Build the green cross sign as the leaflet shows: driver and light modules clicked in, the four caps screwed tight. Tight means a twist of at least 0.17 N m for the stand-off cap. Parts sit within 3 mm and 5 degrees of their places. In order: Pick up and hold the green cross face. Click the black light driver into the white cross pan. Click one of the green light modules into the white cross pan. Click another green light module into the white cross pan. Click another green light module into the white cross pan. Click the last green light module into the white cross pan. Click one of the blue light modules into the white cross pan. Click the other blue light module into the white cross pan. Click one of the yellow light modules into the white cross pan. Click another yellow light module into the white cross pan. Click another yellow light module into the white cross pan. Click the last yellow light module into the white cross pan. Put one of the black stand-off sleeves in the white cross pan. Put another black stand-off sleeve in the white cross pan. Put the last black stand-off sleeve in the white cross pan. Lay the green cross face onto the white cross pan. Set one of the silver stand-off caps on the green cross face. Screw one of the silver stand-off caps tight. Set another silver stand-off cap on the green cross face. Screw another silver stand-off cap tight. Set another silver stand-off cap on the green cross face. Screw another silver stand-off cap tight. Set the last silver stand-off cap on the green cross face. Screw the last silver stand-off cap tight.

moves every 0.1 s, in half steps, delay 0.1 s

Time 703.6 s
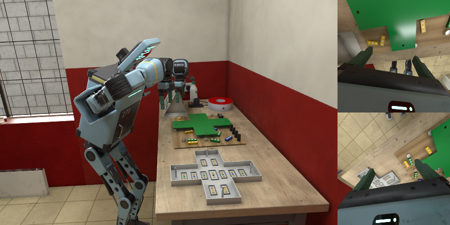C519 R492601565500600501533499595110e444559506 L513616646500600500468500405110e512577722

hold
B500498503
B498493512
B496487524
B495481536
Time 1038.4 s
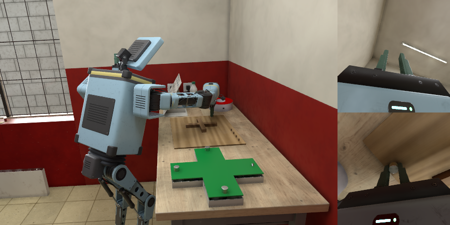C519 R572660685500600500470500404024e547606611 L397541723501400509488491401030e410662681

R500436500
R499420497500498500500
R500416484500492500500
R502426466500486500500
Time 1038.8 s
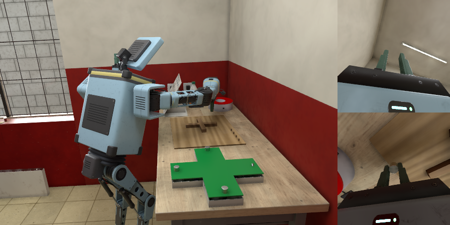C519 R572646684500600500472500404024e548599610 L397541723501400509488491401030e410662681

R506448440499476502500
R508468421499464502500e530486420
R508486405500456500500
R508496393498452499500
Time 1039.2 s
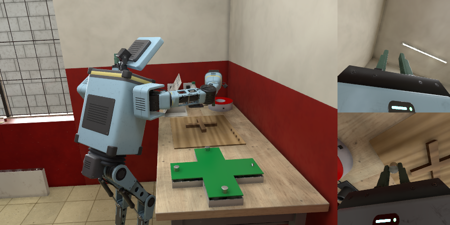C519 R573635670500600500493500400024e555596594 L397541723501400509488491401030e410662681

R509500389497450501500
R509500389499450502500
R509500389499450502500
R508500390499450502500
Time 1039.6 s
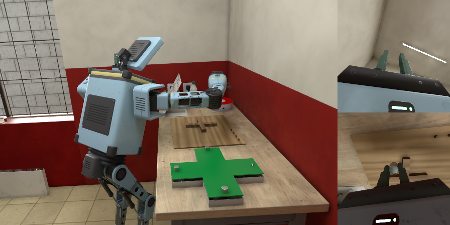C519 R575635646501600500530500405024e557597570 L397541723501400509488491401030e410662681

R508500390499450502500
R510500391500450500500
R508500390500450500500
R509500389499450502500
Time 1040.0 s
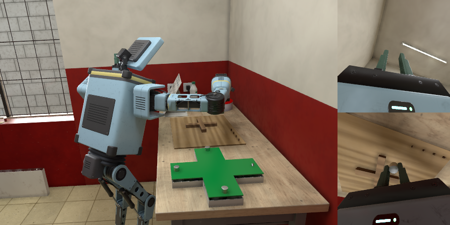C519 R577635622500600500563500422024e553596547 L397541723501400509488491401030e410662681

R509500389499448502500
R508500390500448500500
R508498390500450500500
R508500390497450501500
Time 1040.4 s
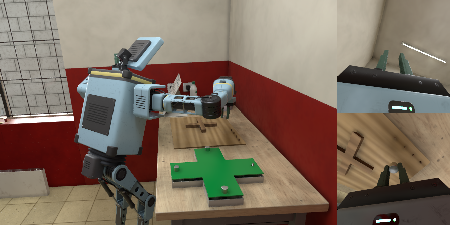C519 R579635598500600501587500452024e543593528 L397541723501400509488491401030e410662681

R510500391497450501500
R510500391500448500500e445490436
R509500389500448500500e441496439
R508500390500450500500
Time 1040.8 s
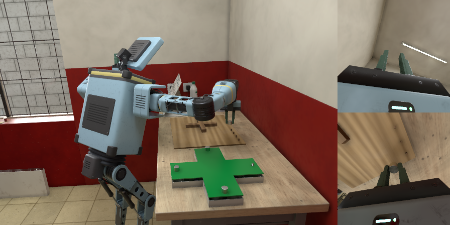C519 R581635574500600500599500488024e531591513 L397541723501400509488491401030e410662681

R508500390499450502500
R508500390499448502500
R509500389499448502500
R508500390500450500500e457500471
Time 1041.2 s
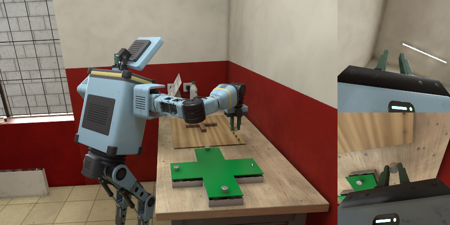C519 R583635550500600500597500525024e520589504 L397541723501400509488491401030e410662681

R508500390500450500500e461504476
R508500390498448499500e469504481
R510498391498448499500
R510500391500448500500
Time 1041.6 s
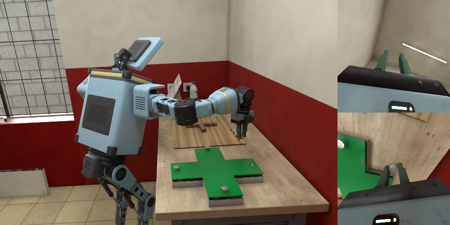C519 R586635526500600500581499559024e512589500 L397541722501400509488491401030e410662681

R508502390499448502500
R508502393500450500500
R507504406498456499500e500504500
R506510424498464499500
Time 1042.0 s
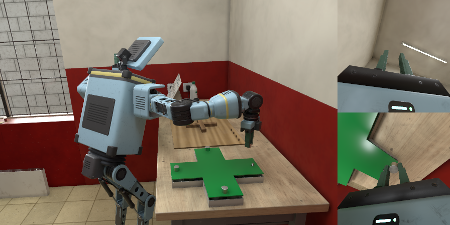C519 R588636503500600501554499584024e511589499 L397541723501400509488491401030e410662681

R505512449498474499500
R502512469500484500500
R502508485
hold
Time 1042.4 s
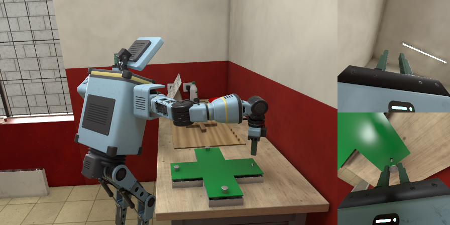C519 R588638492500600500539500592024e512590500 L397541723501400509488491401030e410662681

hold
hold
hold
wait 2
R494518499
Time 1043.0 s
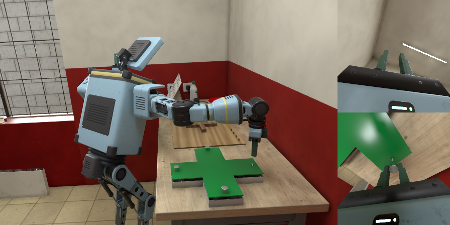C519 R589638492500600500539500592024e512590500 L397541723501400509488491401030e410662681

R489534498
R492536498
R497530501
R500524500
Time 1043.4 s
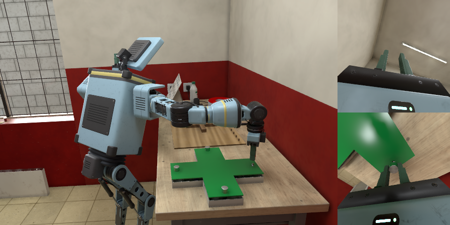C519 R587645492500600500539500592024e510591499 L397541722501400509488491401030e410662681

R504516498
R504510498
R503508499
R503506499
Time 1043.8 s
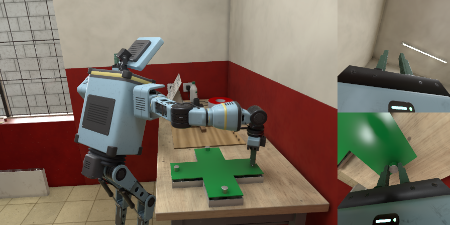C519 R588648492500600500539500592024e511592499 L397541723501400509488491401030e410662681

R505506499
R503508499e504510500
R500512500
hold
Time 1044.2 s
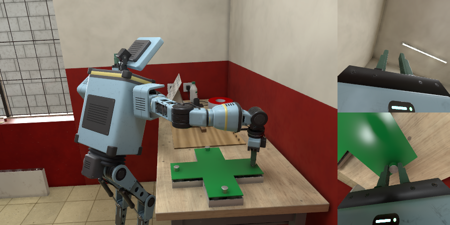C519 R588649492500600500539500592024e511593499 L397541723501400509488491401030e410662680

hold
hold
hold
R500502500500544500500
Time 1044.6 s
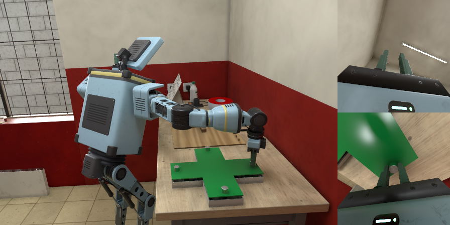C519 R588650492500600500539500592024e511593499 L397541723501400509488491401030e410662680

R500502500500588500500e500500500
R500504500500606500500
R500504500500608500500e500500500
R500504500499608502500
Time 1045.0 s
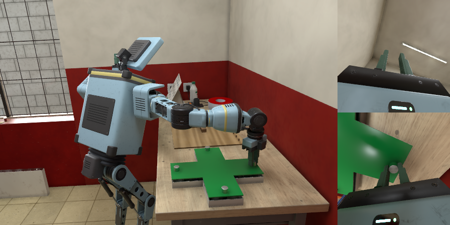C519 R588650492500600500590499544024e511593499 L397541723501400509488491401030e410662681

R500504500499608502500e497500501
R500504500498608499500
R500504500500608500500e498498499
R500504500500608500500
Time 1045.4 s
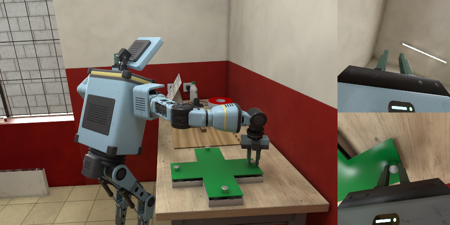C519 R588650492500600500594500467024e511592499 L397541723501400509488491401030e410662681

R500504500500608500500e503502499
R500504500500608500500
R502504501500608500500e504502500
R502504501500608500500
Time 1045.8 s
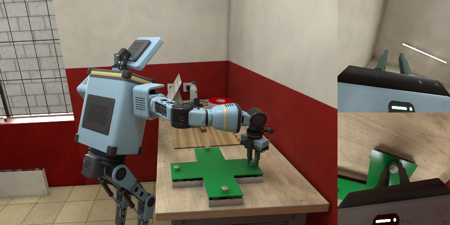C519 R587650492500600500542500409024e510592499 L397541723501400509488491401030e410662680

R502504501500608500500e504500500
R501504498500608500500
R503504499500610500500e502500501
R503504499499610502500
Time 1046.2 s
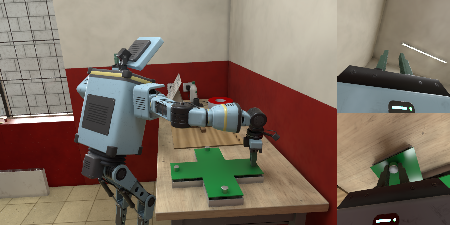C519 R587650492500600500464500407024e511592499 L397541723501400509488491401030e410662681

R503504499500608500500e502500501
R503504499498608499500
R501504498498608499500e501500498
R501504498500608500500
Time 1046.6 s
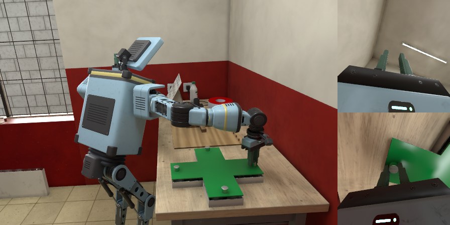C519 R588650492500600500408500461024e511591499 L397541723501400509488491401030e410662681

R501504498500608500500
R501504498500608500500e502498501
R501504498500608500500
R501504498500610500500e500498500
